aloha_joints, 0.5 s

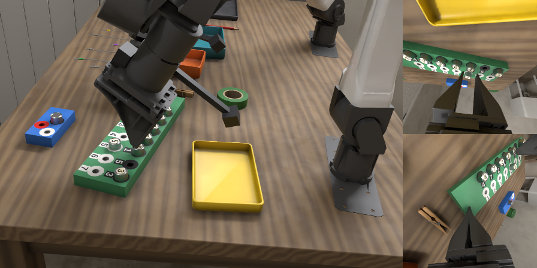R joints 45 48 69 26 75 72, 415 173 30, 23 59 -78, 29 72 63, 0. L joints -14 1 122 29 80 -17, 395 369 52, 50 -5 -87, 10 100 -1, 26. Camera 245 871 407, 10 -83 -55, -98 -17 8
[-0.252, 0.019, 2.125, 0.504, 1.395, -0.304, 0.35, 0.784, 0.838, 1.212, 0.455, 1.311, 1.254, 0.00]

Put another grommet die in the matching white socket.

[-0.254, 0.028, 2.172, 0.444, 1.395, -0.304, 0.35, 0.784, 0.839, 1.212, 0.455, 1.311, 1.254, 0.00]
